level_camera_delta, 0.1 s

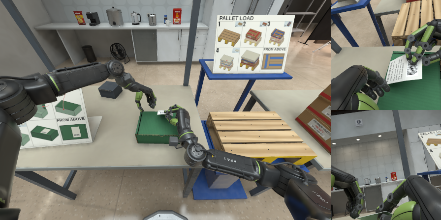R 10 396 405, -63 36 69, 39 -62 68, 0, tips 14 39 124, 24 47 124, 6 58 123, -10 43 57, -22 41 51. L -88 401 446, 10 95 -29, -81 -9 -58, 42, tips 15 -18 124, 21 -75 125, 4 -75 125, -13 -76 121, -27 -78 110. Base. Head 0 43. Camera 556, 0 68 73, 100 0 0

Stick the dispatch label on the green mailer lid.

R502524493496501501500t503505499i499498499m500499500r500499502l500500501 L502500499500500500499t500500500m500500500r500500500l500500500 B500500500 E500500
